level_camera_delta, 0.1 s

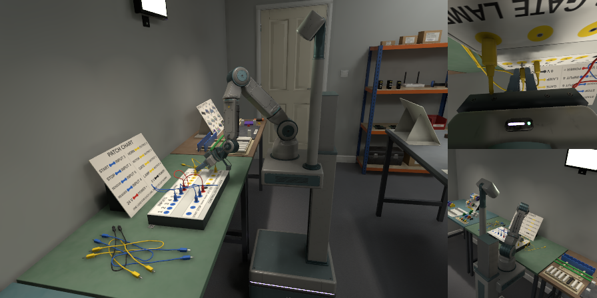R -161 561 1338, -79 58 18, -23 -1 -97, 11. Base. Camera 639, -1 32 95, 100 5 0

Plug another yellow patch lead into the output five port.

R501503500500501499498 B500500500
